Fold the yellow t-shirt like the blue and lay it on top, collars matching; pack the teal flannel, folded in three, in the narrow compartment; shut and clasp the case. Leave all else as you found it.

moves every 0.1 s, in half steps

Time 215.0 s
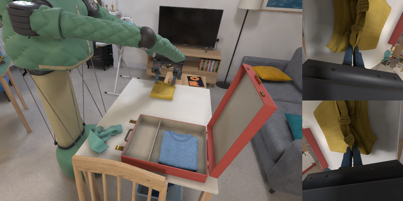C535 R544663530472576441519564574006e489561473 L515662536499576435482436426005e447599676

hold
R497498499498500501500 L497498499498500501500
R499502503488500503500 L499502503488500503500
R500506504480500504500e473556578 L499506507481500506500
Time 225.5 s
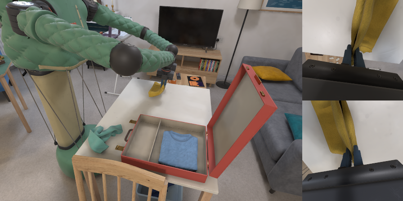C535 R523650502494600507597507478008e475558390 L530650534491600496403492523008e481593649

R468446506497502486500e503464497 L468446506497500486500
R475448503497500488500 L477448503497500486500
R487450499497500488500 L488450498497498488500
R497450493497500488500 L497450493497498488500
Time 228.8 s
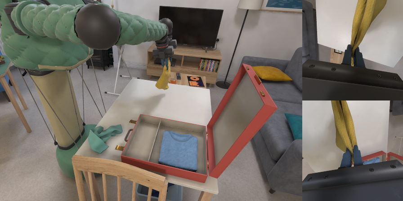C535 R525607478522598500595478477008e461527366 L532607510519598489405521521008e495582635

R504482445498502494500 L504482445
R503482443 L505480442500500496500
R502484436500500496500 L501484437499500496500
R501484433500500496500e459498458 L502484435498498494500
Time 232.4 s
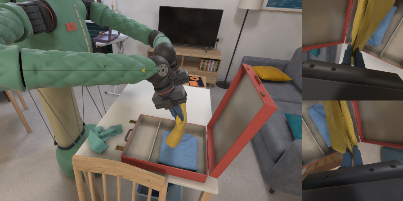C535 R531608366547588494585453477007e390534321 L539607398544588485413547518008e508577532

L497496503
hold
R497494503 L497496503
R498494505 L498496505
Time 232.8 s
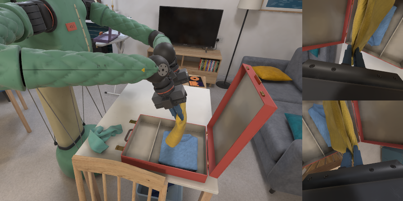C535 R531607366547588494585453477007e390534321 L538607398544588485413547518008e508577532

hold
hold
hold
hold
R506502500499500498500 L505502502
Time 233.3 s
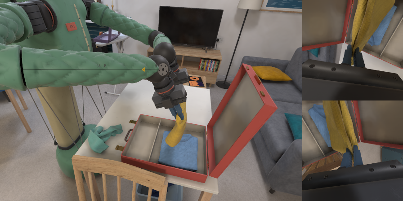C535 R531607366547588494585453477007e390534321 L538607398544588485413547518008e508577532

R514508498499500496500 L511508500
R521514498498500494500 L517514500
R522518496497502493500 L519516499
R524520495499502492500 L523518497
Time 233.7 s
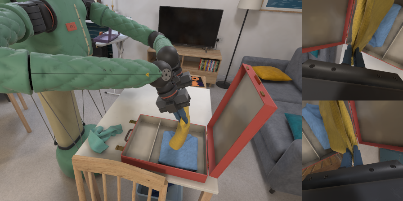C535 R536612365550586492583450478007e393536322 L543611397544588485413546518008e508578531

R526522494499500492500 L525520497
R530522494498500490500 L525522498
R534524493496500491500 L527522498
R534524493496500491500 L528522495500500500500
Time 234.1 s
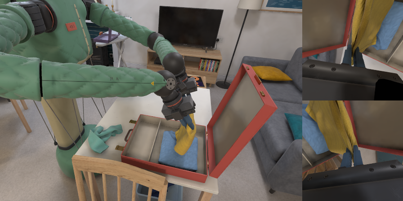C535 R543617363555583491580444479007e397539323 L549617396544588485413546518008e507579530

R534524493498502490500 L528524495
R532526494498502490500e540516514 L528524495500500500500
R534526493497502488500 L529522497e489504472
R532524494496500491500 L527522498498500501500e489502472
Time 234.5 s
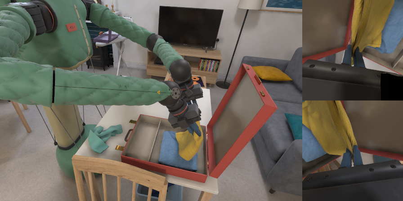C535 R551624361561579490576439479007e402541325 L555623394543589485413545518008e505581527

R528522495497500493500 L525518498
R523522497497502493500 L519520499501500502500
R522520496 L517518500
R518516497498500494500 L514516498
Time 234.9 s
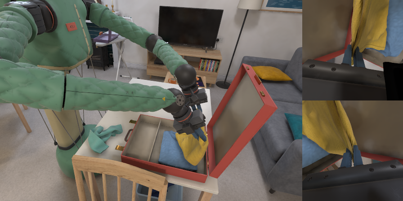C535 R556629360563576489574436479007e407544327 L560628393542590485412544518008e504581525

R514514497 L513512499500500500500
R506506500
L500498504
R498494501499502498500
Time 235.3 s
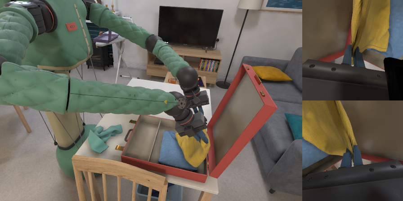C535 R558631360565576489573435480007e409546327 L562630393542590485412544518008e503582524

hold
hold
R498498501
hold
hold
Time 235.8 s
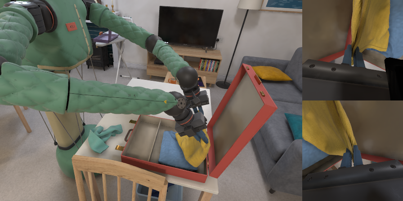C535 R558631360565575489573434479007e409546328 L562630393542590485412544518008e503582524

hold
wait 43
R496502501 L497502503499500498500
R496508501 L497508503
R496512501 L497510503499500496500
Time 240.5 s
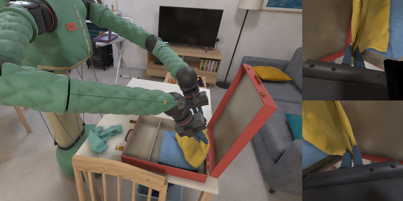C535 R558632360565575489573434479007e409546328 L561631393542589485412544518008e503583524

R494512502 L495510504500500494500
R488510503499500498500 L491510506500500494500
R484508504 L487508505498500494500
R474506506 L480506508497500493500
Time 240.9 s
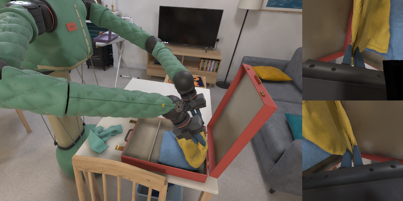C535 R556635360565575489572434479007e407548327 L560634393546588484414548518008e503585525

R467506509499500498500 L470506510499498492500
R461506511 L463508510499498492500
R457508511499500496500 L461510511499500492500
R455512512 L460514512498500490500
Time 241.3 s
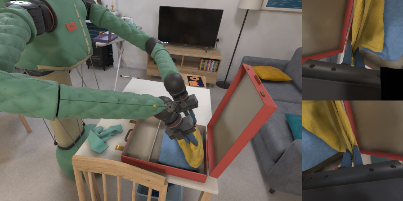C535 R548637362566574489571433480007e401550325 L553637395551585483417553516007e503589529

R456514513 L460516512498500490500
R455516512499502498500 L458520513498500490500e493518503
R455518512 L458520513498498490500e492518501
R457520511499500498500 L460522512498498490500e491520499
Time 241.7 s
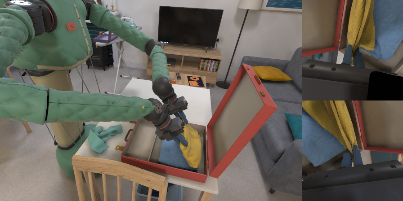C535 R539641364567573488571432480007e395552323 L544641397557580482421559515007e503592533

R459522510499500498500 L461522511499500492500
R461522511499500496500 L465524510499500492500
R463524510 L467524509499500492500
R467526509 L467526509497500493500
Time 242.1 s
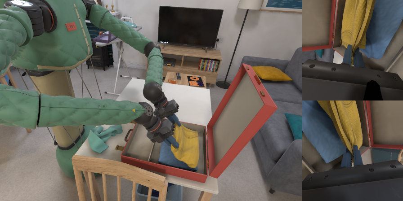C535 R531647366568572488570431480007e389555322 L537647399562576481425564514007e501597536

R473522507499500498500 L473524509498500494500
R475520508 L478522509500498494500
R479518506 L481520506
R483516505 L483518505499500496500
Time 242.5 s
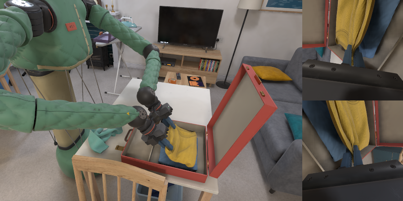C535 R526652367568572488569431480007e387557322 L532653400565574481427567513007e499601536

R487514505e510504503 L487516505499500496500
R489514504 L491512506499500496500
R491510504 L493510505499500496500
R494506502 L493506505
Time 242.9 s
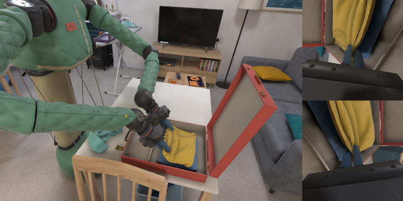C535 R524656368568572488569431480007e386558322 L530656400566572480429569513007e498603537

hold
hold
hold
hold
R496504501497502493500 L499504503500498494500
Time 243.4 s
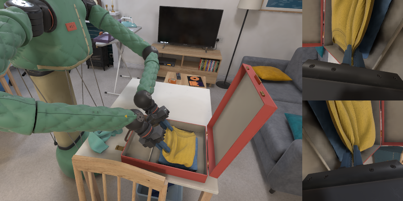C535 R524656368569571488569430480007e387558322 L530657400567572480429570513007e498604537

R494510502497502488500 L497510503497498488500
R494508502499500492500 L494508502
hold
hold
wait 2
